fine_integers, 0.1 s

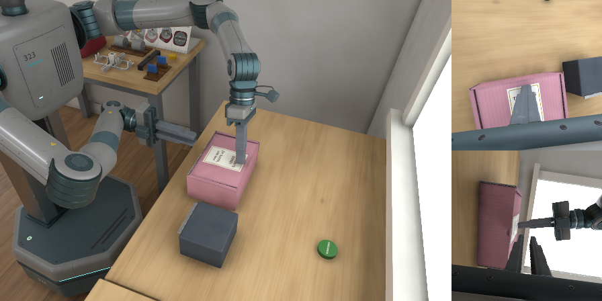R 600 24 926, 100 9 -4, 4 0 100, 14. L 753 39 901, 16 -27 -95, 8 -96 28, 0. Base. Camera 989 -640 1564, -29 69 -66, 90 42 5
60047,2354,92637,11934,13008,12592,1424,75254,3931,90064,28514,1512,2149,0,0,0,0

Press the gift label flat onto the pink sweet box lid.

59499,1120,95028,11861,12894,12597,4579,75222,3894,90200,28527,1501,2163,0,0,1,4
